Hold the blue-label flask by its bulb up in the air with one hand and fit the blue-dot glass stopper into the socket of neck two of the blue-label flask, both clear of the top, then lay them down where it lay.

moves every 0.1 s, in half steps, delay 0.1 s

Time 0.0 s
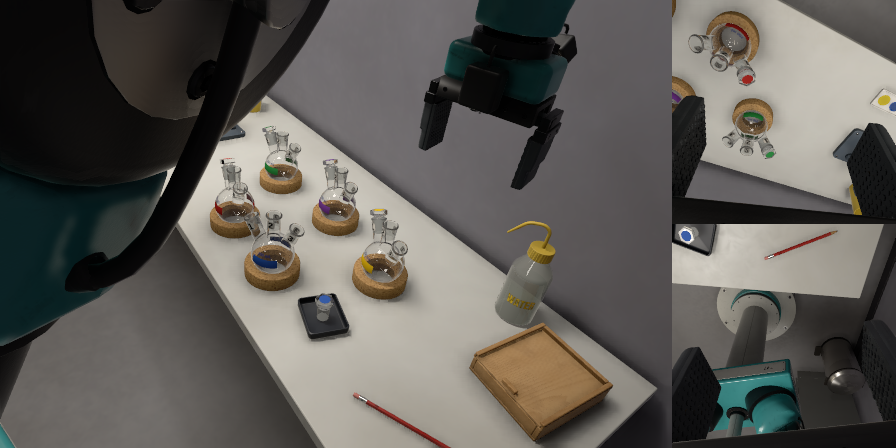C535 R542552356500600500576500435094 L431563464500600500424500566094

hold
R498504504500498500500 L502502496501496497500
R494510506500496500495 L506508491502490492500
R490522514500492500500 L513518480501480483500
R483534522500488500495 L522528467502468473500
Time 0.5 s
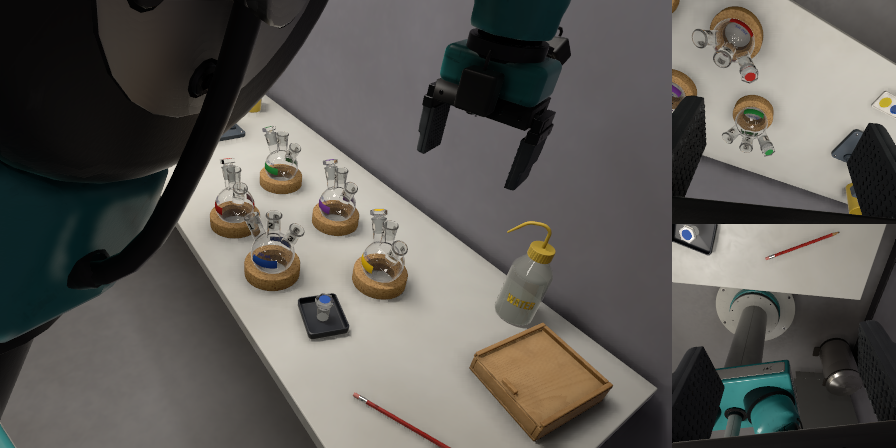C535 R540555359500600500579500439085 L434566461509600501418507556094

R477546531500484500500 L529536456499456465500
R472552534500482500496 L533540448495448458500
R470556538500480500500 L537544446490442454500
R472556539500480500495 L535544447485440453500
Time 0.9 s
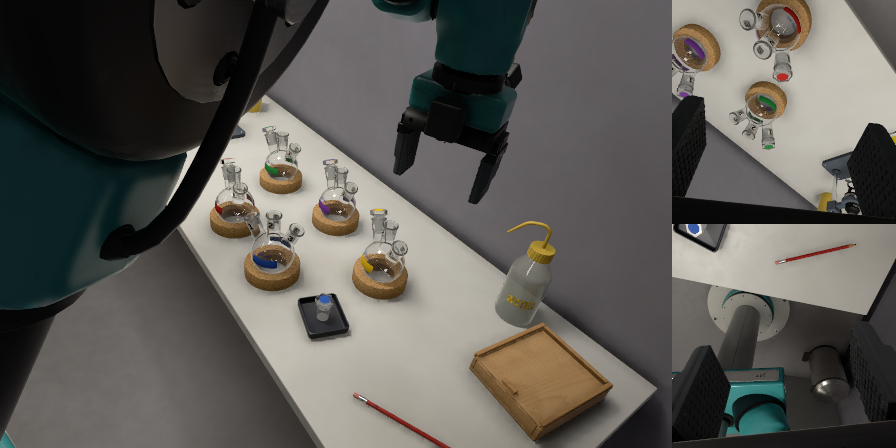C535 R535565365500600500586500449080 L440574452534594506408531525094

R474558538500480500500 L535546447480440453500
R473558536500478500495 L533546448477440456500
R471560537500478500500 L533546448472440456500
R472558534501480502495 L533544448471442457500
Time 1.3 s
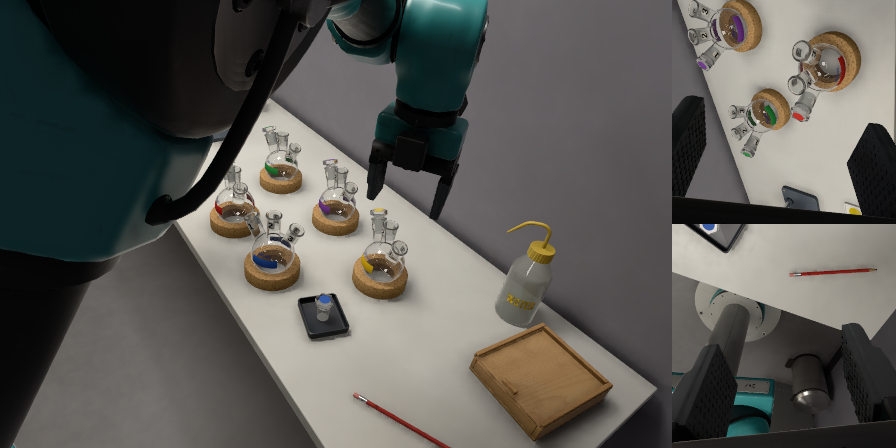C535 R528580374500600500594500465066 L449585439562577514428563472094

R474560533501480502500 L533546448467444459500
R475562535500480500496 L535550450465444460500
R475558532500480500500 L532546456468450464500
R478552528502482499500 L527542460470456467500
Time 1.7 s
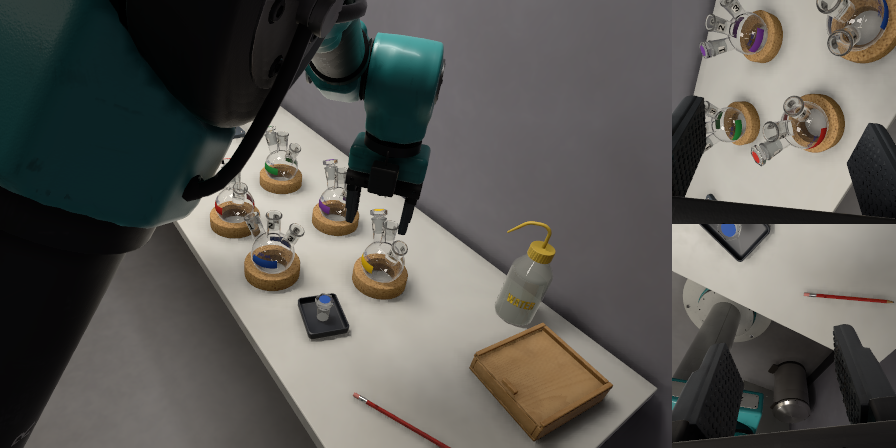C535 R522593381500600500598500480061 L456595429574563525466567434094

R481548526502484499495 L528540461471460469500
R479554527500482500500 L529544460470458467500
R478562528500480500500 L531550459468456464500
R478566528500480500500 L532554461468456464500
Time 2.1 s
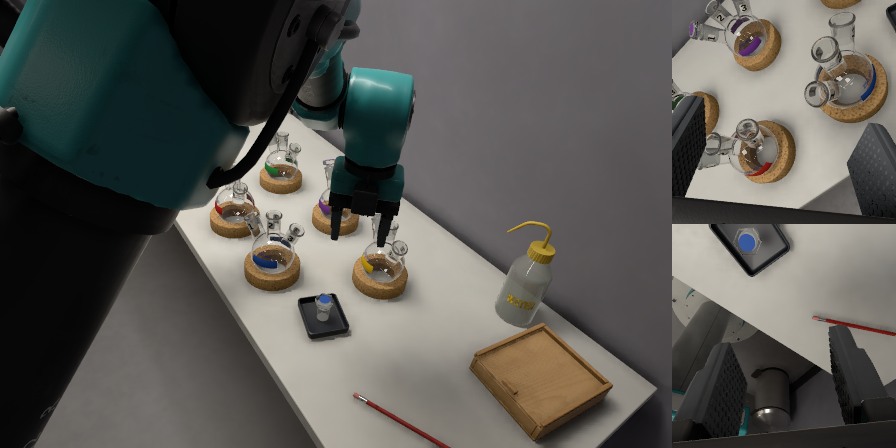C535 R518603387500600500600500492056 L461604422578551535502555416094

R479566527501480502500 L534556464469456463500
R481566526501480502500 L534558467473458460500
R482568523500480500500 L532562473475460461500
R484570520500480500500 L533562481479462459500
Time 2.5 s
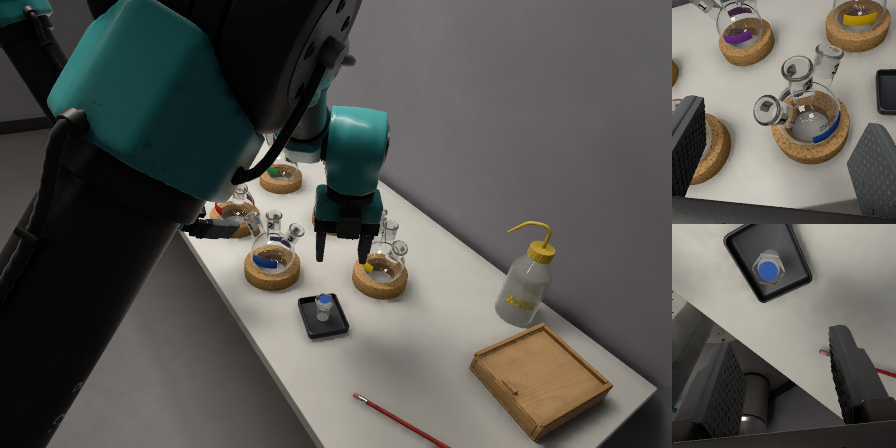C535 R514618393500600500600500507056 L469617415577538551542530414094

R487570517500480500500 L532560487482462457500
R491560513500482500500 L528554496487466461500
R494546506500486500500 L521542503493474467500
R497532502502492499500 L513528506497482476500
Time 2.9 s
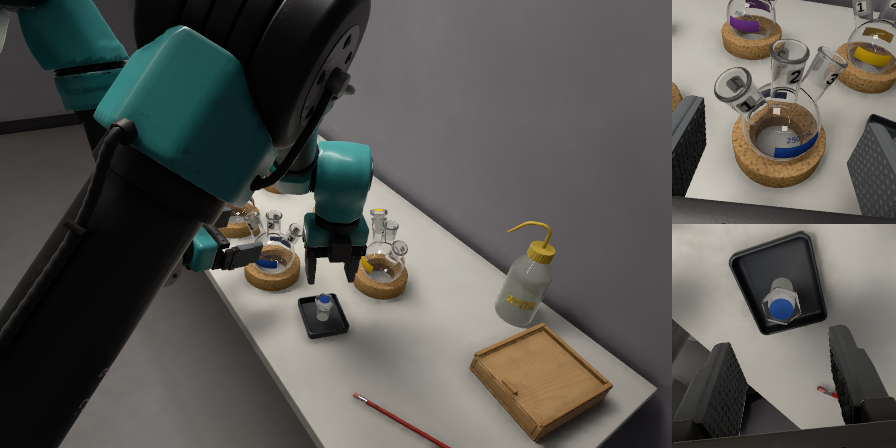C535 R512631395500600499598500521056 L474628414571522567567505426094

R498520501502494499500 L509516506498488485500
L503506505
L501502502
hold
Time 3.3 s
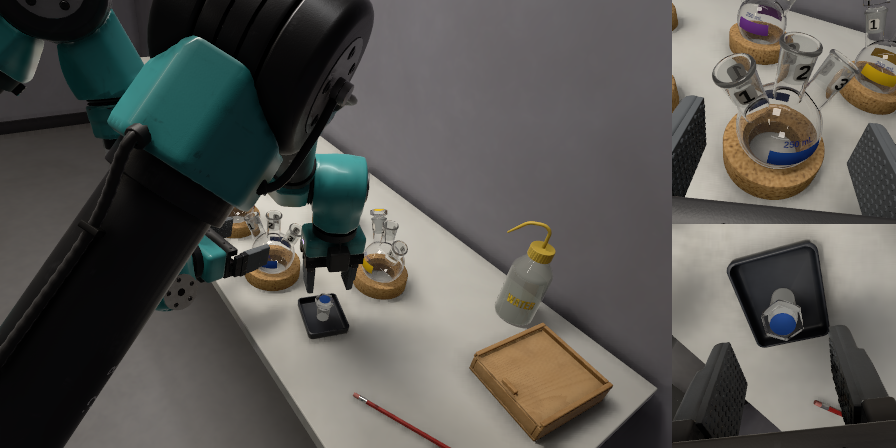C535 R512634395500600500597500523056 L476630415569518570571500430094

hold
R500504500 L504506502
R500510500 L509516506
R500520500 L516528514
R498528501 L523536521
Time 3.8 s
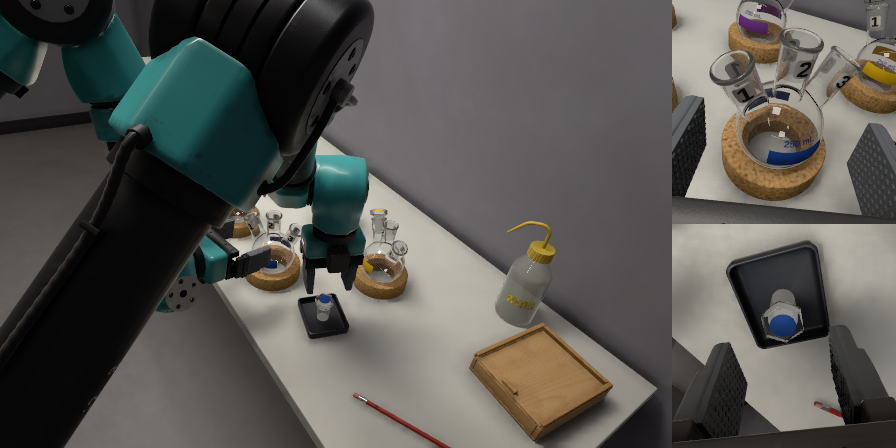C535 R512635395500600500597500523056 L477633415569518570571500430094

R498532501 L528540525
R500530500 L531536527
R500528500 L530528526
R500524500 L526520526
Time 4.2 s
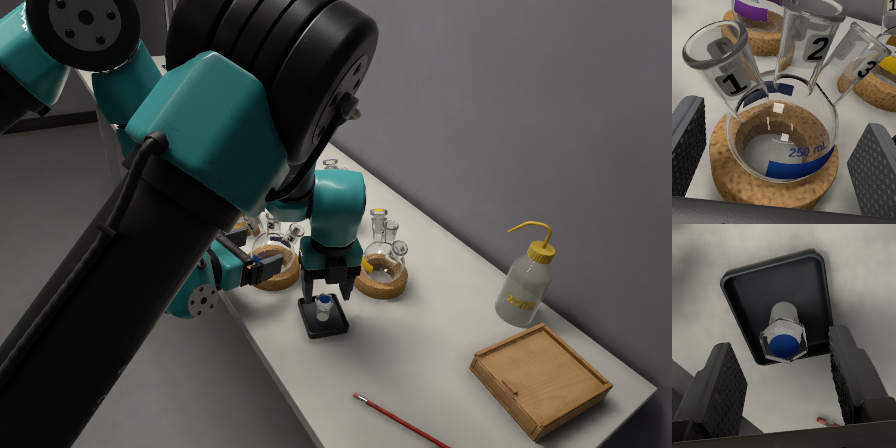C535 R511642396500600500597500523056 L483641421569518570571500430094

R500518500 L522512519
R500514500500500500489 L517506515
R500510500 L512504511
R500506500 L507502507
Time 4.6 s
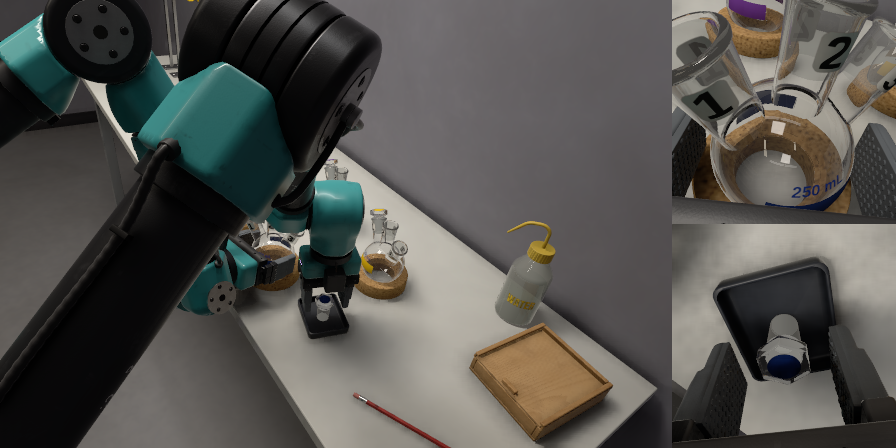C535 R511646396500600500597500523045 L488643426569518570571500430094

hold
L501500502
R500500500500500500468 L500500500500500500475
hold
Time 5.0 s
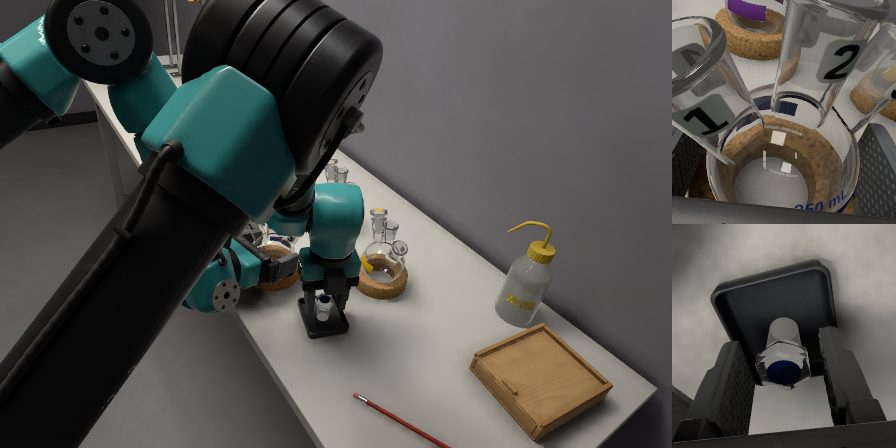C535 R511646396500600500597500523036 L488643426569518570571500430092

hold
hold
hold
hold
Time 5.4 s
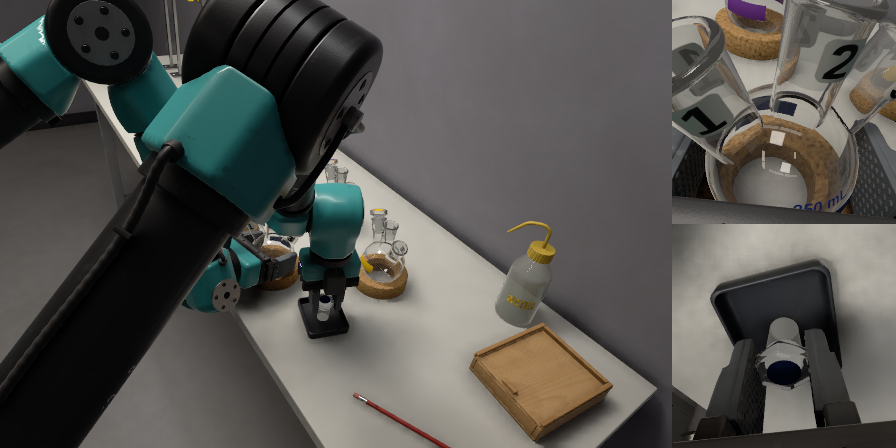C535 R511647396500600500597500523029 L488643426569518570571500430084

R500488500 L500496500
R500472500 L500488500
R498446501 L500476500
R498426501 L500466500
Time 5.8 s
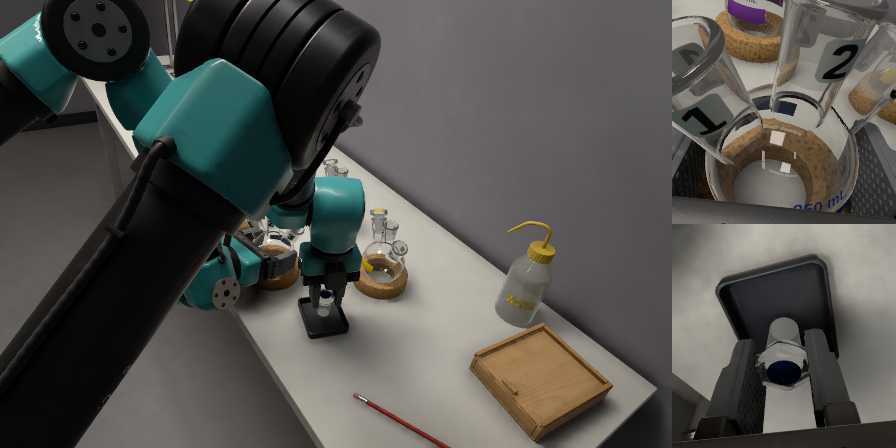C535 R511638396500600500597500523029 L488640426569518570571500430084

R496404505498502501500 L498458501
R494394509498504501500 L500454500
R490392514500508500500 L500452500
R486394519500512500500 L500452500
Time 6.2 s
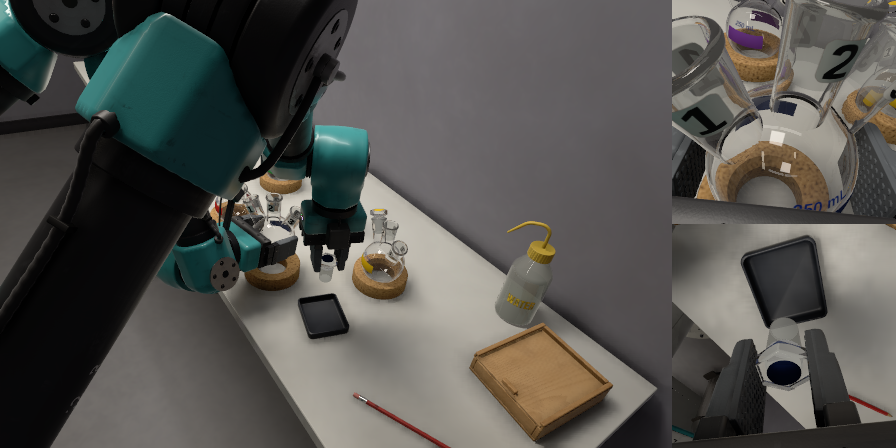C535 R509615398500600500598500519029 L488630426569518570571500430084

R480396524500516500500 L500460500
R473398531500518500500 L500468500
R463408542498516501500 L500478500
R453420553500516500500 L500488500
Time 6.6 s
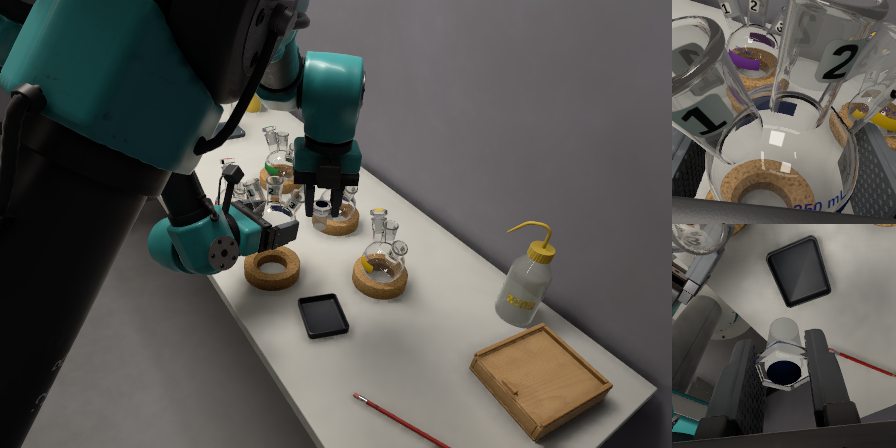C535 R502594405500600500600500506029 L488624426569518570571500430084

R441442568500518500500 L500494500
R435464574500518500500
R442488565500514500500
R451502554500512500500
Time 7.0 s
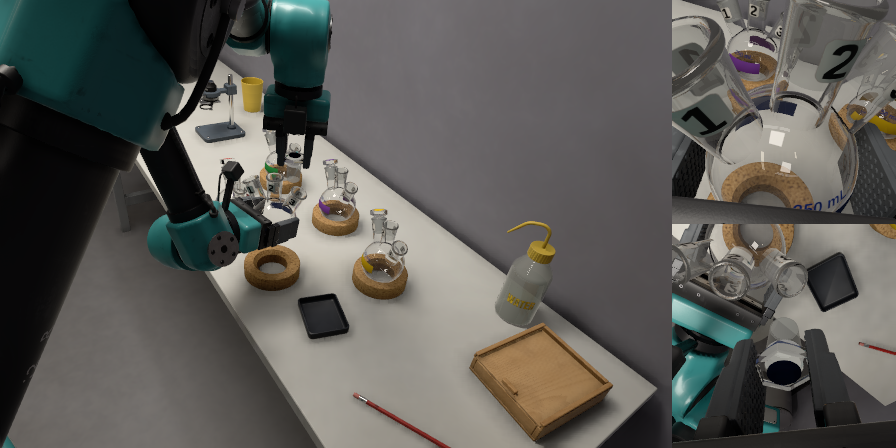C535 R490587418500600500600500495029 L488623426569518570571500430084

R469508536500508500500
R482506521501504502500
R491502508
hold
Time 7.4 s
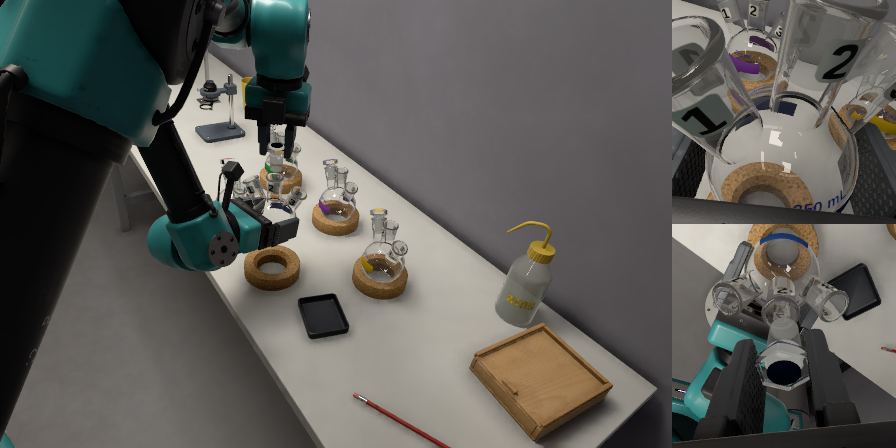C535 R485588424500600500600500491029 L488623426569518570571500430084

R500500500
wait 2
R501506502
R502514503497500499500
R501522502
